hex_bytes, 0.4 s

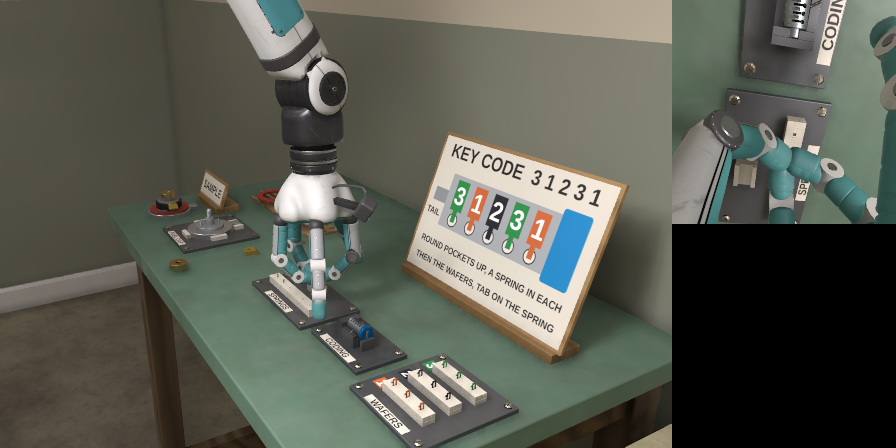R -26 377 776, 1 100 -9, -97 4 25, 0, tips 0 -5 132, 89 -29 145, 6 4 133, -6 5 133, -100 -32 140. Base. Camera 426, 0 36 93, 100 0 0

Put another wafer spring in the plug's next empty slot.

97D5C183B887972B05FFF800800800800800800800800801800800801800800800800800800
